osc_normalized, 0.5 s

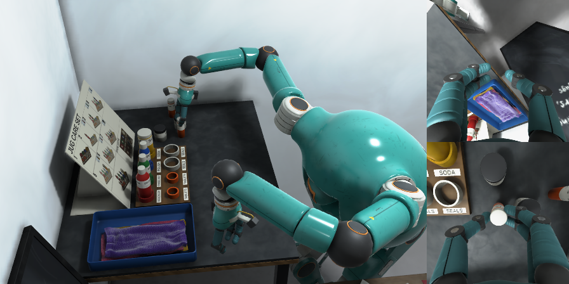R 353 -596 81, 20 -8 -98, -36 -93 0, 21, tips 0 -20 145, 12 18 146, -12 19 147. L 523 77 164, 1 0 -100, 88 48 0, 24, tips 0 21 145, 12 -20 146, -12 -21 146. Base. Camera 900 772 1110, -35 -71 -61, -89 46 -3

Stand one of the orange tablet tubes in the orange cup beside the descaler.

[0.000, 0.007, 0.135, 0.010, 0.017, 0.013, 0.90, 0.000, 0.000, 0.000, 0.000, 0.000, 0.000, 0.000, 0.000, 0.000, 0.000, 0.000, 0.000, 0.000, 0.000, 0.000, 0.61, 0.000, 0.000, 0.000, 0.000, 0.000, 0.000, 0.000, 0.000, 0.000, 0.000, 0.000, 0.000]
